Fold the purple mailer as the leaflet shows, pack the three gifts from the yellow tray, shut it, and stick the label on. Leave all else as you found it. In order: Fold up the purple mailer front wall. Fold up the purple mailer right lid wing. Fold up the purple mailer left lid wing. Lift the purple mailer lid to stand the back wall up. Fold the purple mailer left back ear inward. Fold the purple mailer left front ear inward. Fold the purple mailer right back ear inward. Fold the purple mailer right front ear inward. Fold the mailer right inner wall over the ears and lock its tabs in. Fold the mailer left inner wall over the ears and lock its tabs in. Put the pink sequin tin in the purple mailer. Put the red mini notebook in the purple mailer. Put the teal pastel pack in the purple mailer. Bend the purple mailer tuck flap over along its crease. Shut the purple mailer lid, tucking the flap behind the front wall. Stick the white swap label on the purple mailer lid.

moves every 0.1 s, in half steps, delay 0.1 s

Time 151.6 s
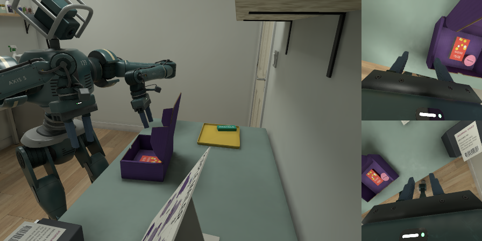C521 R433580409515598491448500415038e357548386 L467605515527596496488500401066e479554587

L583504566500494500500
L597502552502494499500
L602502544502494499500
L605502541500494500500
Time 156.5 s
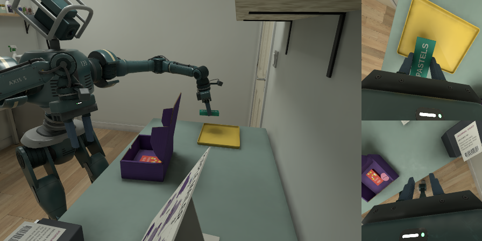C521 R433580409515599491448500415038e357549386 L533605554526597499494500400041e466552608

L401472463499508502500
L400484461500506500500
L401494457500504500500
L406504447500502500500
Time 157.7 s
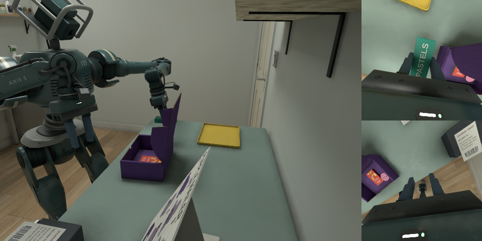C521 R433580409515599491448500415038e357549386 L480605515527596497488500401041e478555590

L429510418e540514391
L437512416500502500500e532512383
L461518413e521514388
L500524411e512514407
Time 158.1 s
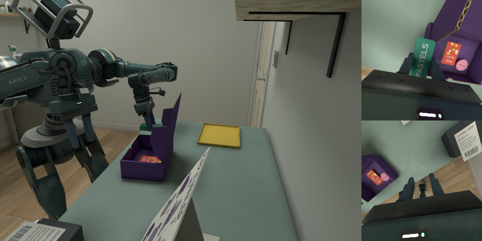C521 R432581409515599491448500415038e357549386 L468608497527596497487501401041e485558566

L520520430
L515510465
L504502493498500499500
hold
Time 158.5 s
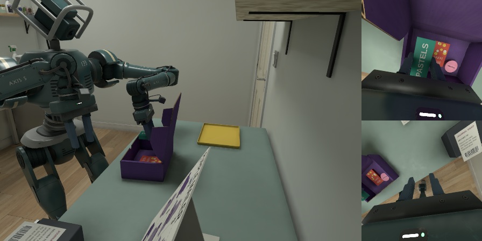C521 R432580409515599491448500415038e358549386 L470610487527596497487500401041e486559558

hold
L504532499
L506564498
L508580498
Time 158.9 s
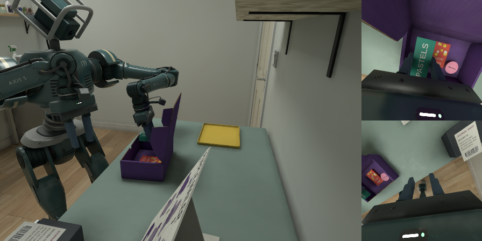C521 R432580409515599491448500415038e357549386 L471617487527596497487500401041e485563559

L505576496
L503564497
L502546499
L500524500
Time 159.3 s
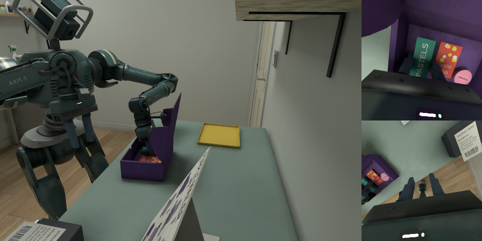C521 R433580409515599491448500415038e357549386 L472630487527596497487500401041e484569558

hold
hold
hold
L500502500500500500510
L500502500500500500509
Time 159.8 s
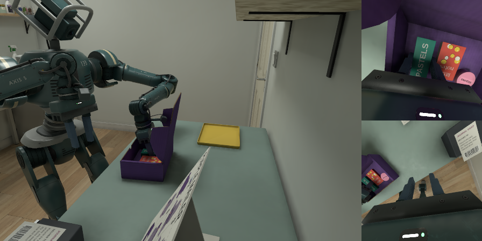C521 R432580409515599491448500415038e357549386 L472631487527596496487500401042e484569559

hold
hold
L496482499e503486495
L492444500e507468494
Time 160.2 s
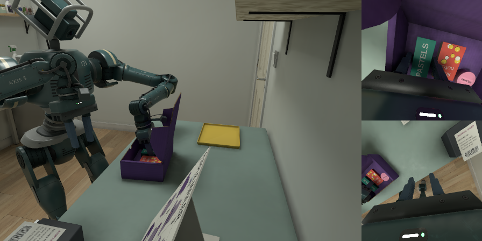C521 R433580409515599491448500415038e357549386 L472630487527596496487499401050e484569559

L484414500
L470410504
L458414505
L450418508e503460474
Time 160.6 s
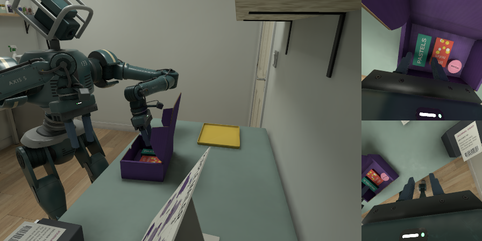C521 R432580409515599491448500415038e357549386 L466612488527596496487499401050e485561556

L446422509e505442474
L447424511
L457442510e498428478
L479472506
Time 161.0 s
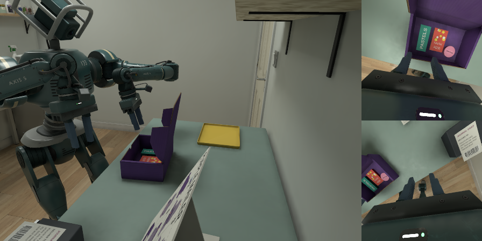C521 R432580409515599491448500415038e357549386 L455597490527596496487500401050e486548551

hold
hold
L501500498
B500499504
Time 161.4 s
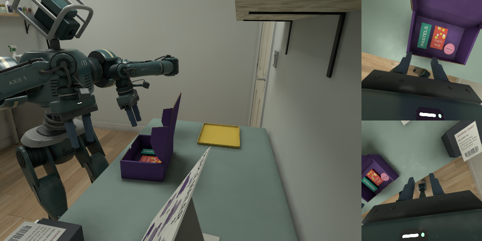C521 R433580409515599491448500415038e357549386 L455596490527596496487500401050e486546551

B501495515
B503490532
B504485548
B505481560
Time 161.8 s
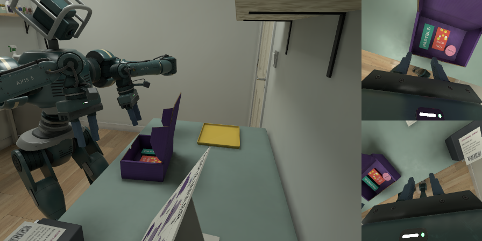C521 R440580411515599492455500411038e367549383 L455596494527596499495500400050e481546557

B506478568
B506478571
B506478571
B505480565
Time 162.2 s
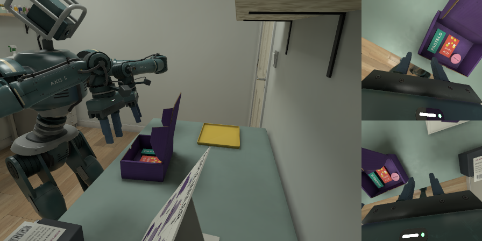C521 R456580419516599496474500403038e391549377 L455596503527596504516500401050e468546571

B505482556
B504487542
B502492526
hold
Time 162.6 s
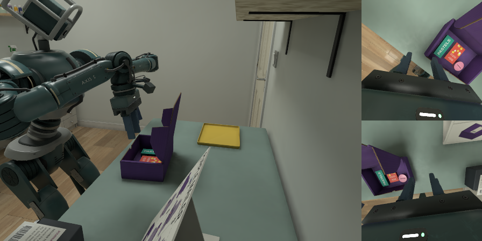C521 R467580426517599498487500401038e407549376 L454596509526596508528500404050e458546578

hold
hold
hold
hold
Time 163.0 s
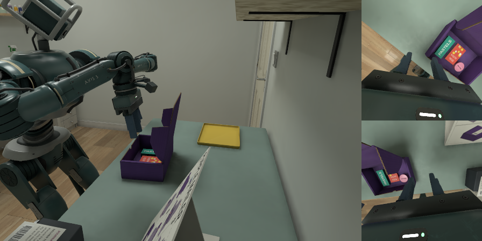C521 R466580426517599498487500401038e407549376 L454596509526596508528500404050e457546578

R500500500500500500492 L506504498498516499540
L512508497497532497500
L514510498496538495500
R501498502500498500500 L514508498495538495500
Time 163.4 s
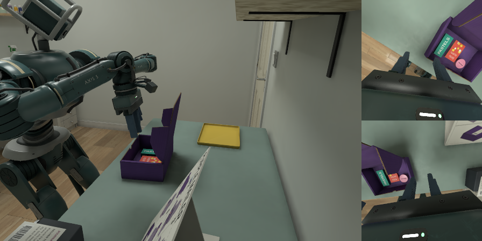C521 R466580426517599498487500401030e407549376 L456597509529596501511498401071e456547582

R508490508503486495500 L513508496495538495500
R518480514506472492500 L513508496495538495500
R523476516507464490500 L512508499496538495500
R523476516507462490500 L514508498496538495500
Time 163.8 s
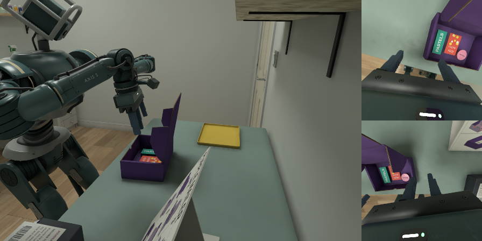C521 R469577429522598505504504400030e407548376 L458599508531594489483494402090e453550589

R523476516507464490500 L513510496495538495500
R523476516507464490500 L513510496495538495500
R524476518507464490500 L514510498495538495500e479500531
R524476518507464490500 L514510498495538495500e478504531
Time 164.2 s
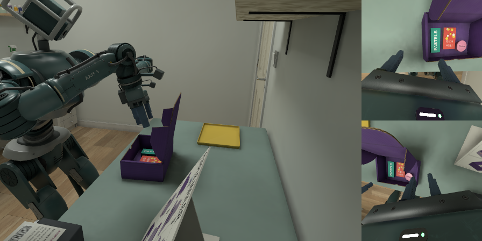C521 R474572432526595516531508405030e408549377 L461601508530593477456492410090e449551595

R524476518507464490500 L513508496495538495500e480504526
R523476516507462490500 L513508496496538495500e482510526
R521476517507462490500 L511510495496538495500e485506521
R523474516507464490500 L511510495495538495500
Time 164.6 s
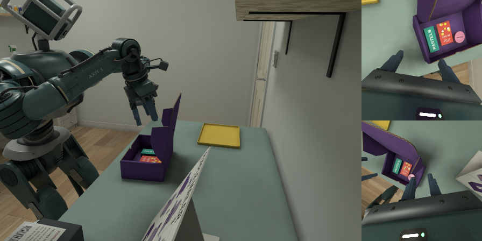C521 R479567436527592529556510418030e410549378 L464603507526591466433492426090e445553600

R522476519507464490500 L513510496495538495500
R524476518507464490500 L513508496495538495500
R524476518507464490500 L511510495496540495500
R523476516508464492500 L510510493496540495500
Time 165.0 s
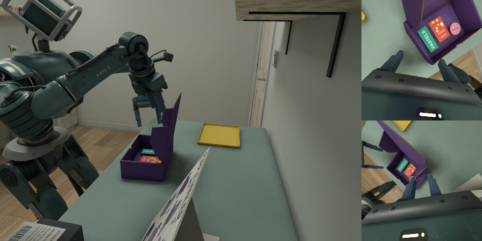C521 R484561440524588541576509436030e415549382 L467605506518588457415492448090e442554603

R521476517507464490500 L510510493495538495500
R522476519507464490500e520488521 L511510495495538495500
R524478518507464490500 L509512495494538493500
R524478520507464490500 L510512493496538493500
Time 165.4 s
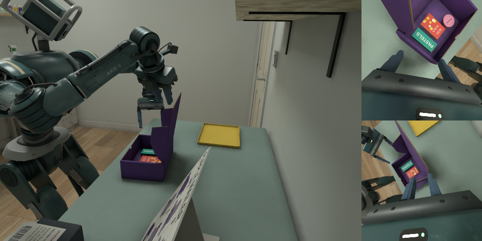C521 R489556444518584552591506458030e419547387 L469607505509586450404495474090e442556604

R523486523507462490500 L510512491496540495500
R522492527507464490500 L508510492496540495500
R523510537508470492500 L508510492495538495500
R521524544504478493500 L506510492495536495500
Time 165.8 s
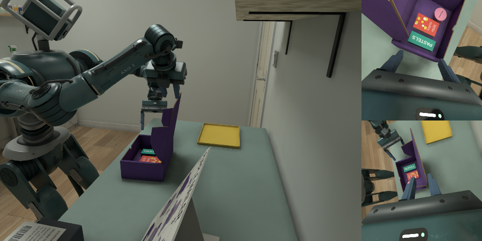C521 R493555450509580560598502483030e425547395 L471609503498584446400498502090e443558602

R513522532503488495500 L505508495497524497500
hold
R500500500500500500500
hold
